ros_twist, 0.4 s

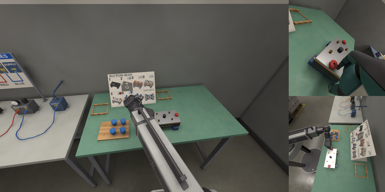R 573 84 951, 1 0 -100, 5 -100 0, 22, tips 15 21 122, 14 79 123, 7 37 86, -8 32 79, -18 32 70. Base. Camera 39 163 1612, 77 -7 -63, -9 -100 0

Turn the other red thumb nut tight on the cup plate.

twist: {linear: {x: 0.049, y: 0.023, z: -0.002}, angular: {x: 0.00, y: 0.00, z: 0.00}}
gripper: {position: 0.018}
thumb: {thumb_x: 0.000, thumb_y: 0.000, thumb_z: 0.000}
index: {index_x: 0.002, index_y: -0.010, index_z: -0.003}
middle: {middle_x: 0.000, middle_y: 0.000, middle_z: 0.000}
ring: {ring_x: 0.000, ring_y: 0.000, ring_z: 0.000}
little: {little_x: 0.000, little_y: 0.000, little_z: 0.000}
cmd_vel: {linear: {x: 0.000, y: 0.000}, angular: {z: 0.000}}
